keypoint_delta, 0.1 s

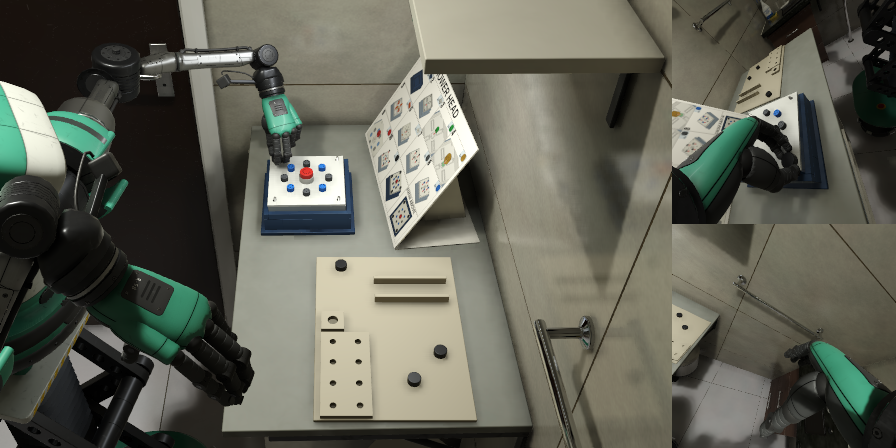R -145 607 436, 0 100 0, 98 0 -19, 96, tips 15 -12 123, 21 106 124, 4 106 125, -13 107 122, -28 104 102. L -127 1061 1347, -1 100 -1, -41 0 91, 20, tips 21 -28 125, 24 -65 125, 5 -61 125, -10 -43 56, -22 -42 51. Base. Camera 1154, 1 69 72, 100 -1 0

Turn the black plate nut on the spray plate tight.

R499500499500500499500500499t500500500 L499498499486500499510501503t500500499i500496500m500498499r500500500l501500500 B500500500
